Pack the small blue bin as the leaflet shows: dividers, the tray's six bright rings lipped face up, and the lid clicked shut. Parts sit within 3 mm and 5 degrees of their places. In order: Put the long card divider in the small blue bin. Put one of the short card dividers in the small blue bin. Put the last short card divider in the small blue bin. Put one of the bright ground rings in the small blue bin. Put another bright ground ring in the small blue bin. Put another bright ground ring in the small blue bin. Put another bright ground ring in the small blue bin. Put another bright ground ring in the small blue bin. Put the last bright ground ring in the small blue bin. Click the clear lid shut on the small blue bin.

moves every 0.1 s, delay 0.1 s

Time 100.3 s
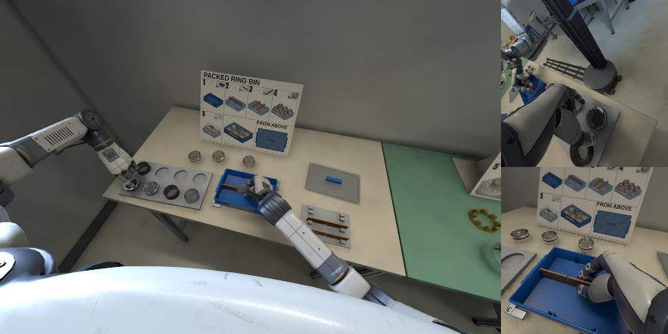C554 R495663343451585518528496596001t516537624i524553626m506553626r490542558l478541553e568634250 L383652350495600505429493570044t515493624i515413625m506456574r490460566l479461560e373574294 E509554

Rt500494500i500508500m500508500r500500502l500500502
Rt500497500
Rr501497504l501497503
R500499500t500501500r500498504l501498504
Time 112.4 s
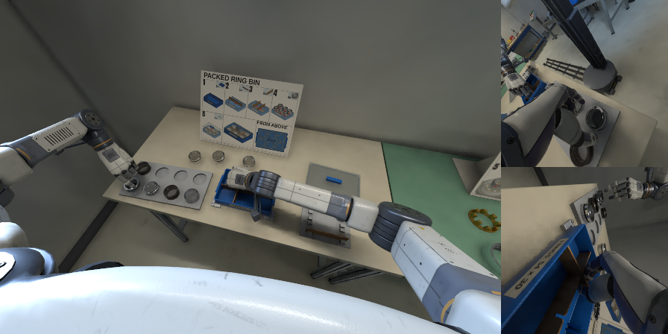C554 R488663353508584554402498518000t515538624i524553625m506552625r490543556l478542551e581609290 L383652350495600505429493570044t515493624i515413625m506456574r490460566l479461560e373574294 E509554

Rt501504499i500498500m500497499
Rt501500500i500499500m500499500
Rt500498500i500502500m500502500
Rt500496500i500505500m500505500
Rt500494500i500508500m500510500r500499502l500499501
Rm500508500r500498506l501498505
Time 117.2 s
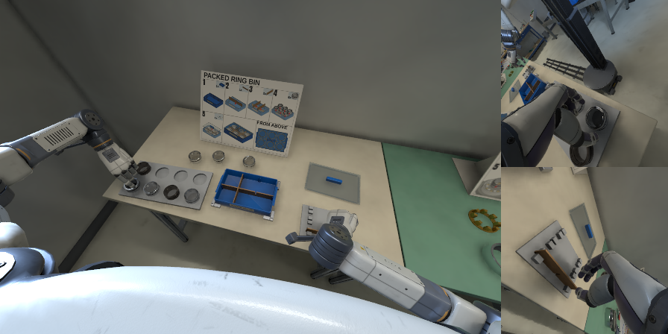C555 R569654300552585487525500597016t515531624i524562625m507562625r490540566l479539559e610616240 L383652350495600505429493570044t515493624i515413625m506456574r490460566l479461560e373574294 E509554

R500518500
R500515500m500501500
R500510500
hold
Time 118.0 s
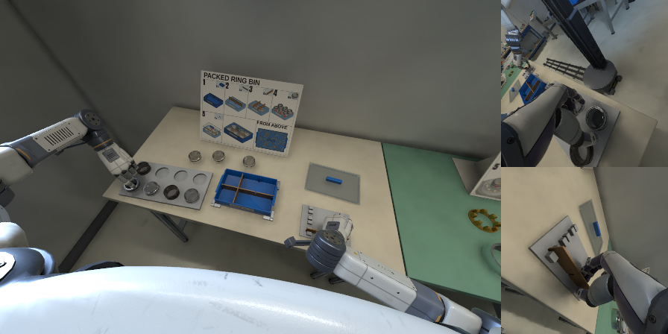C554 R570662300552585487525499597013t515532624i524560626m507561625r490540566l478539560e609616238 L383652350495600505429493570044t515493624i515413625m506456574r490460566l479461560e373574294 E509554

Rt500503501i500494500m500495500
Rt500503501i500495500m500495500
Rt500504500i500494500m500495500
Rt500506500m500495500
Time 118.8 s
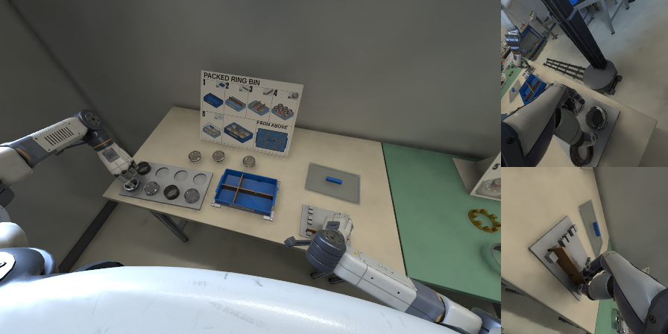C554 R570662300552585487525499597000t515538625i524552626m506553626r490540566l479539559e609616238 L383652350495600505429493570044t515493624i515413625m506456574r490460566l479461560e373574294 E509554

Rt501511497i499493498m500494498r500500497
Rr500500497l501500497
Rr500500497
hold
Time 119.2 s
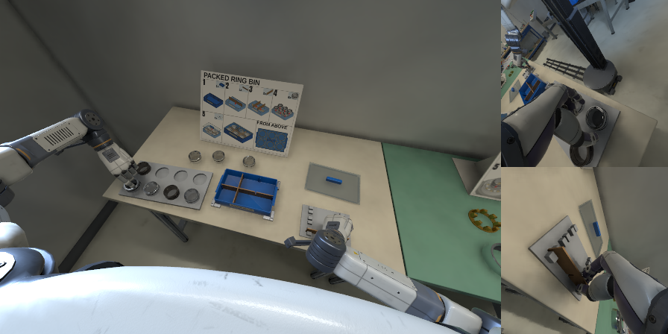C554 R570662300552585488525499597000t515538625i525551626m507552626r490540562l479539556e609616238 L383652350495600505429493570044t515493624i515413625m506456574r490460566l479461560e373574294 E509554

Rt501511496m499495497r500500497l500500498
R500493499
R500480499
R498466501500499500500r500501498l500501498e504495509
R495455503501497500500e503495515
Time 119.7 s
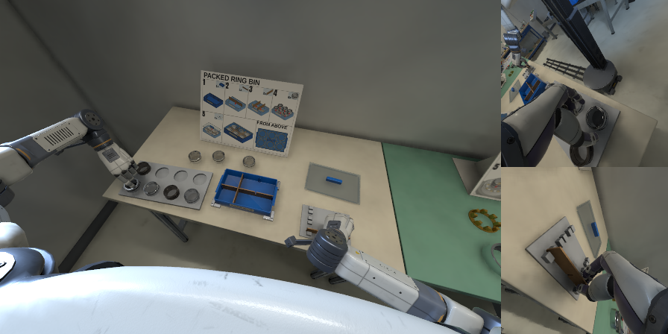C555 R570659300552585487525499597000t515538625i525551626m506552626r490540559l479539554e610616238 L383652350495600505429493570044t515493624i515413625m506456574r490460566l479461560e373574294 E509554

R488460508501492500500e500498519
R479477514500486499500i498495498r500501499l500501499
R472493520500482499500
R470500521501480499500
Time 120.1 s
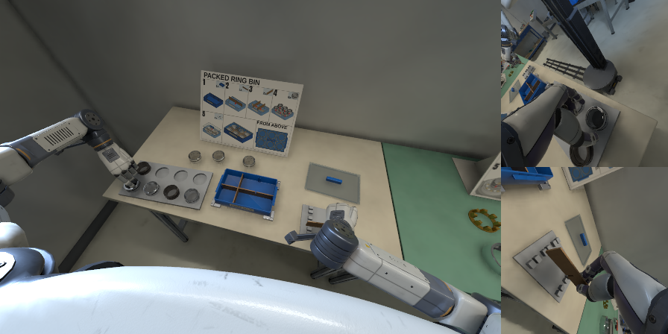C554 R565644303553585494514498599000t515538625i525551626m506552626r490541557l479541552e610615245 L383652350495600505429493570044t515493624i515413625m506456574r490460566l479461560e373574294 E509554

R470501521501480499500r499501499l500501499
R470501520501479499500
R470501521501479499500
R470501521501479499500e497496518
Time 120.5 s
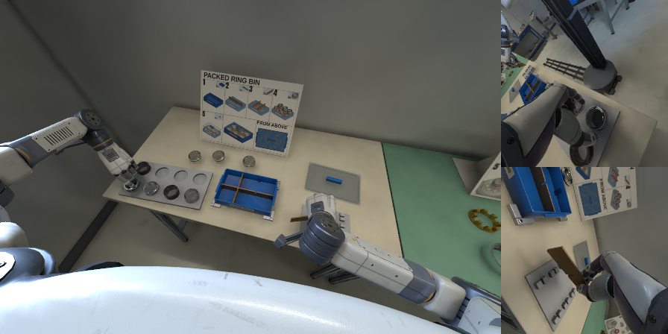C554 R553644312554584510486497599000t515538625i524551626m506552626r490542556l478542551e606616252 L383652350495600505429493570044t515493624i515413625m506456574r490460566l479461560e373574294 E509554

R471501520501480500500
R471501521501480500500
R471501520500480500500
R471501520501480500500
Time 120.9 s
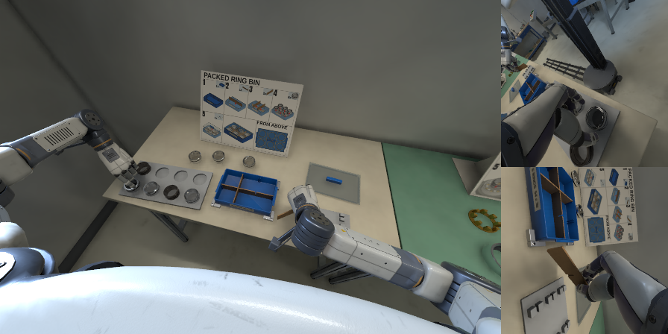C555 R541645322550583526459497591000t515538625i524551626m506552626r490542556l478542551e604615259 L383652350495600505429493570044t515493624i515413625m506456574r490460566l479461560e373574294 E509554

R471501520501479500500
R471501521501479500500
R471500522501479499500e497490522
R472500521501480499500e497489523
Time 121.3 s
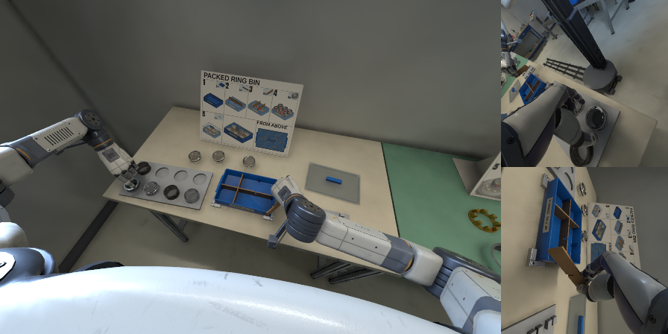C554 R528645331542582540434497575000t515538625i524551626m506552626r490542556l478542551e602613266 L383652350495600505429493570044t515493624i515413625m506456574r490460566l479461560e373574294 E509554

R472500522501479500500
R472501521500480500500
R472501521500480500500
R472501521501480500500
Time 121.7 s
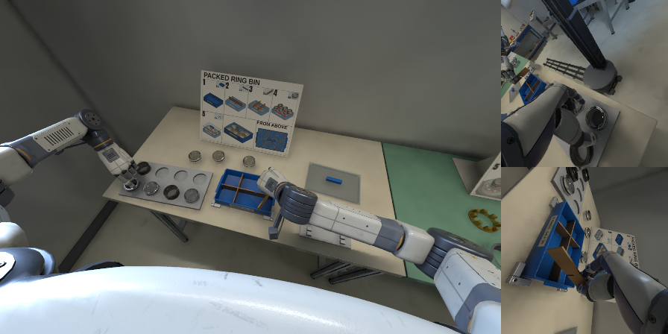C554 R516645340530581551416497554000t515538625i524551626m506552626r490542556l478542551e601609276 L383652350495600505429493570044t515493624i515413625m506456574r490460566l479461560e373574294 E509554

R476503519501482500500
R481509515500486500500
R488511509500491500500
R495507504
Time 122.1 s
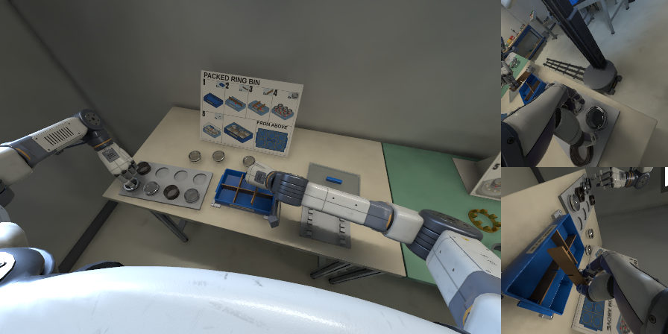C555 R506647347517580557405498531000t515538625i524551626m506552626r490542556l478542551e597605284 L383652350495600505429493570044t515493624i515413625m506456574r490460566l479461560e373574294 E509554

hold
R500501500
hold
hold
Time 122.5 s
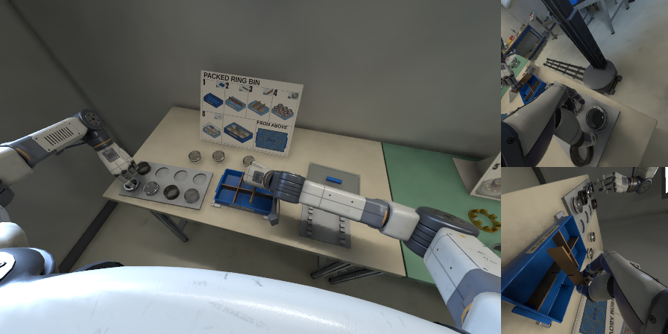C554 R504649349515580558404498528000t515538625i524551626m506552626r490542556l478542551e596605285 L383652350495600505429493570044t515493624i515413625m506456574r490460566l479461560e373574294 E509554

hold
hold
R500500499500498501500
R501500499499495503500
R501500500498495503500
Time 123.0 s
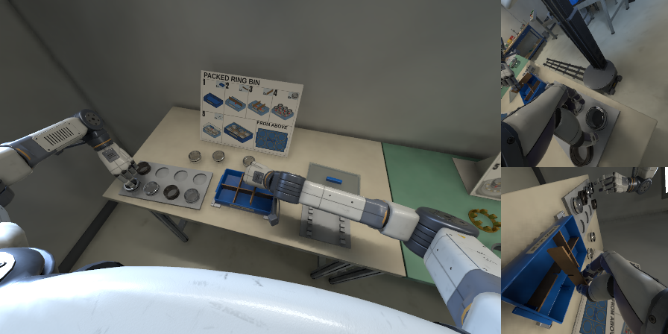C554 R504649348514580558404497527000t515538625i524551626m506552626r490542556l478542551e597605284 L383652350495600505429493570044t515493624i515413625m506456574r490460566l479461560e373574294 E509554

R501503500
R500505500
R500507500
R500506500
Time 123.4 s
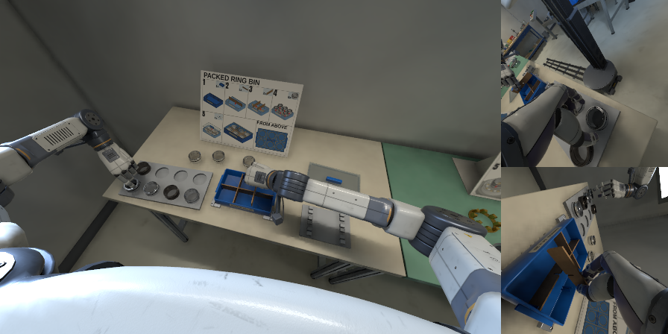C555 R504650348509582557403495523000t515538625i524551626m506552626r490542556l478542551e598603284 L383652350495600505429493570044t515493624i515413625m506456574r490460566l479461560e373574294 E509554

R500504498
R499503497
R499503498498500501500
R500505500495500501500
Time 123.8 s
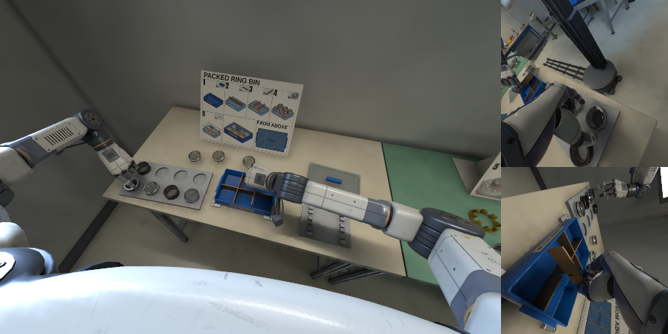C555 R504652348510581557403495523000t515538625i524551626m506552626r490542556l478542551e598604284 L383652350495600505429493570044t515493624i515413625m506456574r490460566l479461560e373574294 E509554

R500505501495500501500
R500506500497500501500
R500505500
R500506500499500500500t503511497i498494498r500501500
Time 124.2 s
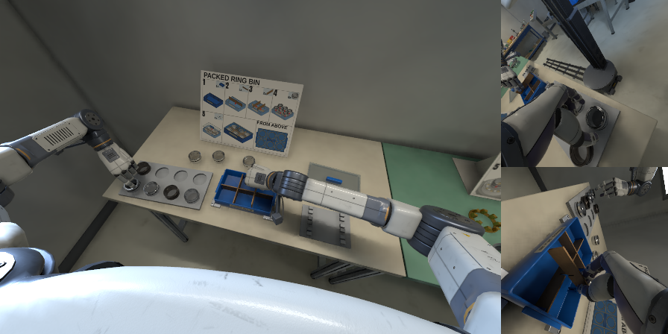C555 R504654348508585553403495523000t515538625i524551626m506552626r490542556l478542551e598603285 L383652350495600505429493570044t515493624i515413625m506456574r490460566l479461560e373574294 E509554

R500506500498500500500
R500506500
R500505500499500501500
R500505500
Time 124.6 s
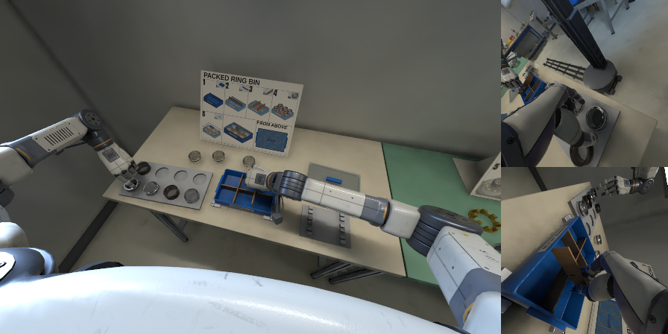C555 R504657348508586551403495524000t515538625i524551626m506552626r490543556l478542551e597603285 L383652350495600505429493570044t515493624i515413625m506456574r490460566l479461560e373574294 E509554

R500506500
R500506500
R500500500
hold
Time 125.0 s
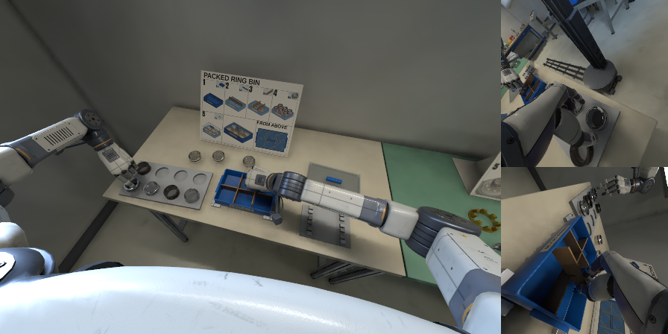C554 R504658349507586551403494524000t515538625i524551626m506552625r490543556l478542551e597604285 L383652350495600505429493570044t515493624i515413625m506456574r490460566l479461560e373574294 E509554

hold
hold
hold
hold
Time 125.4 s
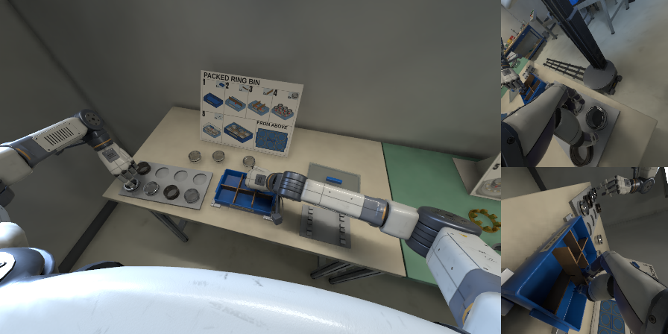C555 R504658348508586551403495524000t515538625i524551626m506552626r490543556l478542551e597604285 L383652350495600505429493570044t515493624i515413625m506456574r490460566l479461560e373574294 E509554

hold
R500498499502500499500
R500496499504500499500
R500495498505500499500
R499494498506500499500
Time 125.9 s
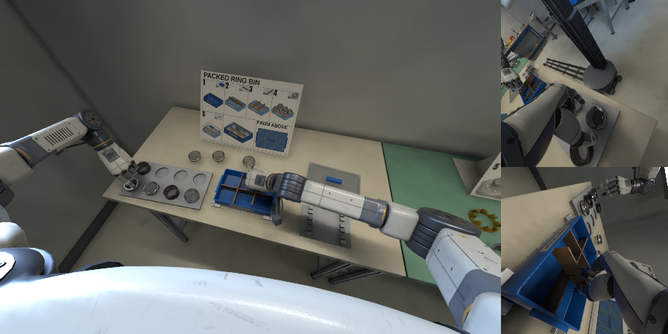C555 R504657348508584553403495523000t516538625i524551626m506552626r490543556l478542551e597605284 L383652350495600505429493570044t515493624i515413625m506456574r490460566l479461560e373574294 E509554

R499494498506500499500
R500495499505500499500
R500495499503500499500
R500494500
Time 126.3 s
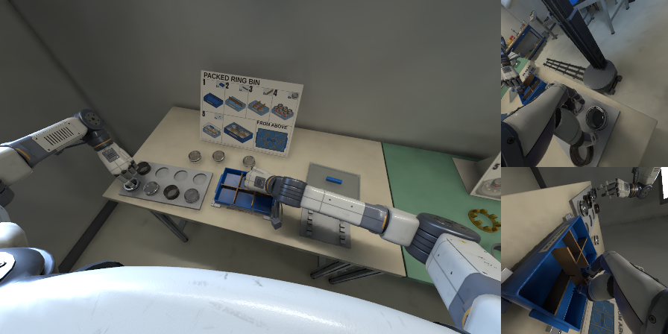C554 R504655348509580559403494523000t516538625i524551626m506552626r490543556l478542551e597607282 L383652350495600505429493570044t515493624i515413625m506456574r490460566l479461560e373574294 E509554

R500494500
R500493500
R500493500
R500493500
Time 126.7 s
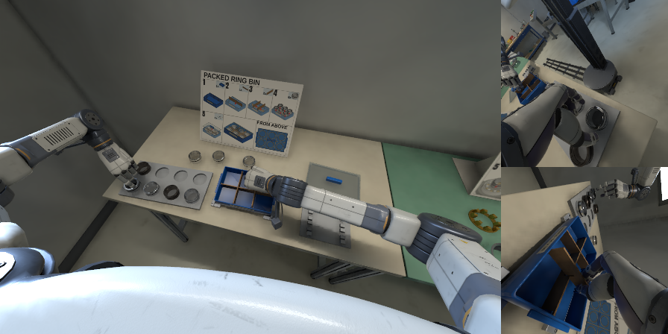C555 R504653348510579560403495523000t516538625i524551626m506552626r490543556l478542551e598606282 L383652350495600505429493570044t515493624i515413625m506456574r490460566l479461560e373574294 E509554

hold
R500498500
hold
hold
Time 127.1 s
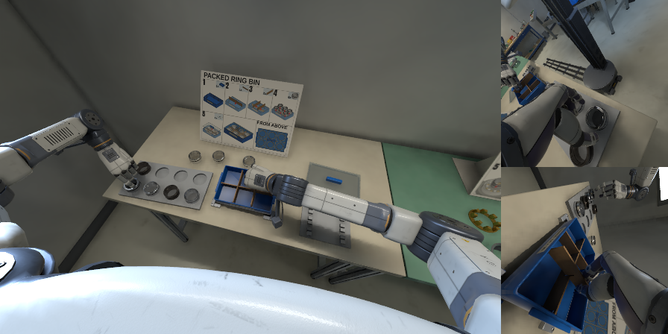C555 R504651348510579560403495523000t516538625i524551626m506552626r490543556l478542551e598605282 L383652350495600505429493570044t515493624i515413625m506456574r490460566l479461560e373574294 E509554

R500498500502500500500t501512496
R500497500504501500500
R500496500504501501500
R500496500504501501500
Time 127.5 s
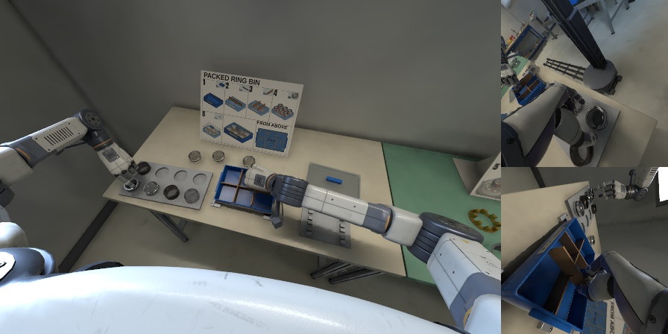C555 R504651348510578562403494523000t515538625i524551626m506552626r490543556l478542551e598606281 L383652350495600505429493570044t515493624i515413625m506456574r490460566l479461560e373574294 E509554

R500496500503501500500
R500498499502500500500
hold
hold
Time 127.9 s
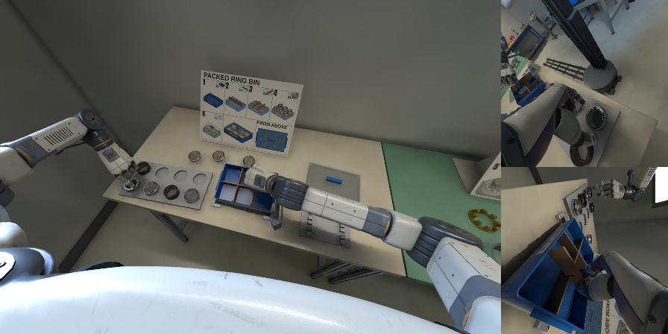C555 R504649348510575565403493524000t515538625i524551626m506552626r490543556l478542551e598608280 L383652350495600505429493570044t515493624i515413625m506456574r490460566l479461560e373574294 E509554

hold
hold
hold
R500499500499500503500
R501499501496500509500
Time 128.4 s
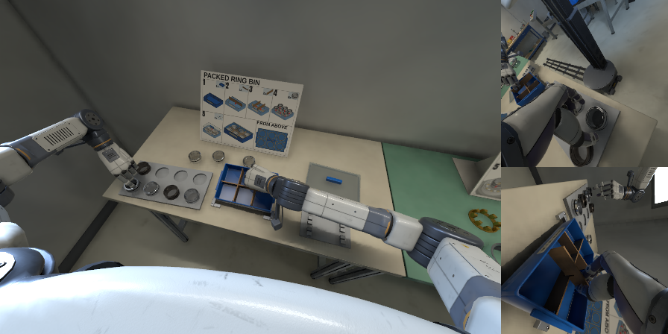C555 R504649348510575565403493523000t515538625i524551626m506552626r490543556l478542551e598608280 L383652350495600505429493570044t515493624i515413625m506456574r490460566l479461560e373574294 E509554

R502500501495500510500
R502502501
R501505500500500502500
R500506500
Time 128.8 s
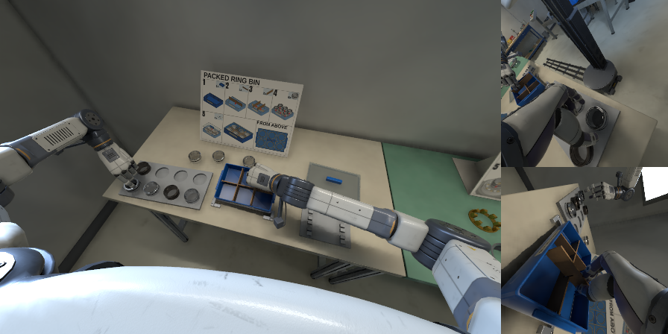C555 R504650348502579562404484524000t515538625i524551626m506553626r490543556l478542551e600607278 L383652350495600505429493570044t515493624i515413625m506456574r490460566l479461560e373574294 E509554

R500505499
R499503498
R499502497499500500500
R499503498497500501500
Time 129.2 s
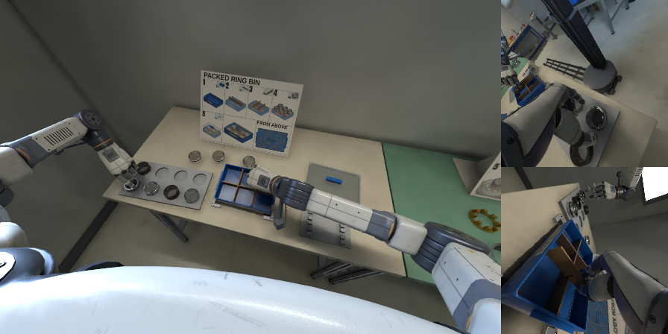C555 R504652348502578562404483524000t515538625i524551626m506553626r490543556l478542551e600608277 L383652350495600505429493570044t515493624i515413625m506456574r490460566l479461560e373574294 E509554

R500504500495500502500
R500505501496500501500
R500505501497500500500
R500505501
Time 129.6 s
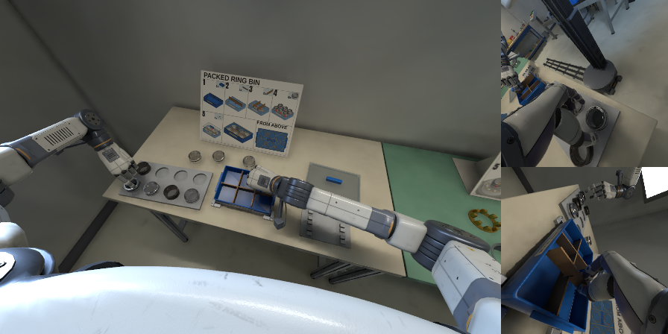C555 R504654348501581558405483525000t515538625i524551626m506553626r490543556l478542551e600607278 L383652350495600505429493570044t515493624i515413625m506456574r490460566l479461560e373574294 E509554

R500505501499500501500
R500506501499500501500
R500506501
R500499500
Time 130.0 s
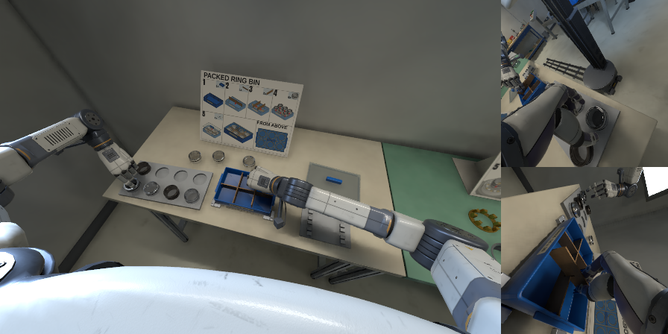C554 R504656348500582557405483525000t515538625i524550626m506553626r490543556l478542551e599608279 L383652350495600505429493570044t515493624i515413625m506456574r490460566l479461560e373574294 E509554

R500498499499500500500
hold
hold
hold
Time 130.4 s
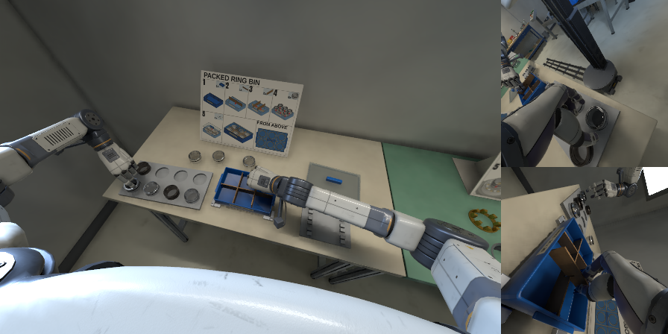C555 R504656348500583556405483525000t515538625i524550626m506552626r490543556l478542551e600607279 L383652350495600505429493570044t515493624i515413625m506456574r490460566l479461560e373574294 E509554

hold
R500500501
R500498501
R500496501
R500494500
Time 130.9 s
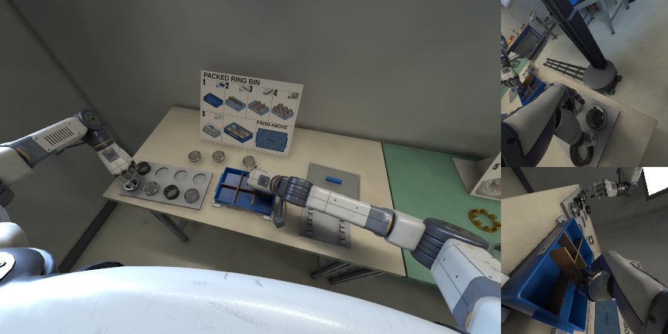C554 R504655348500583556405483525000t515538625i524550626m506552626r490543556l478542551e600607279 L383652350495600505429493570044t515493624i515413625m506456574r490460566l479461560e373574294 E509554

R500494500t503512496i499495498
R500494500
R500494500499500500500
R500494499
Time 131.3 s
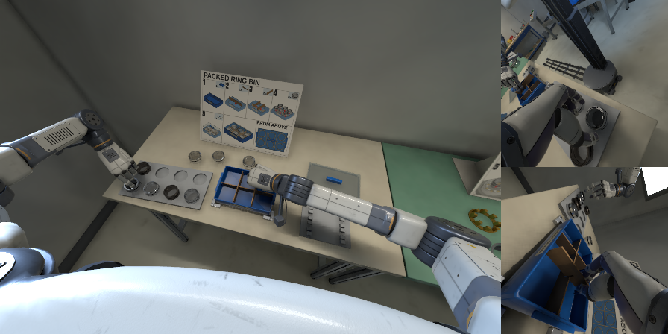C554 R504653348500583556405483525000t515538625i525551626m506553626r490543556l478542551e600606280 L383652350495600505429493570044t515493624i515413625m506456574r490460566l479461560e373574294 E509554

R500494500
R500496500
hold
hold
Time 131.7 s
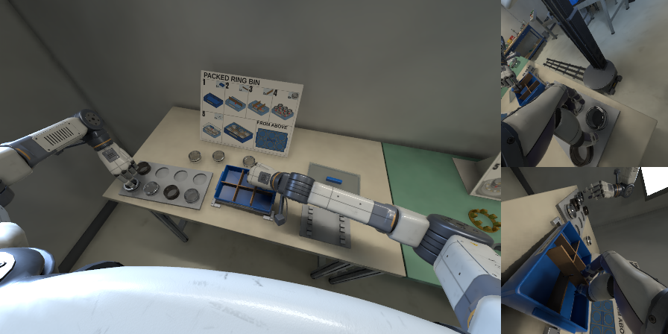C555 R504652348500583555405484525000t515538625i525551626m506553626r490543556l478542551e601605280 L383652350495600505429493570044t515493624i515413625m506456574r490460566l479461560e373574294 E509554

R500497499503500500500
R500495499506500500500
R500495498507501500500
R499495498507501500500
